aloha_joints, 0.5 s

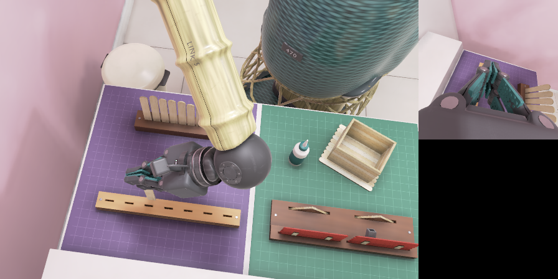R joints 140 5 51 109 -81 -87 -42, 690 -6 186, 44 -61 -65, -81 -58 0, 1. Torso joints 466. Camera 793 230 899, -32 -25 -91, -67 74 3
[2.447, 0.079, 0.887, 1.902, -1.407, -1.522, -0.740, 0.01, 0.466]

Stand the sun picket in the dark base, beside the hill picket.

[2.547, 0.095, 0.967, 2.129, -1.311, -1.542, -0.579, 0.00, 0.466]
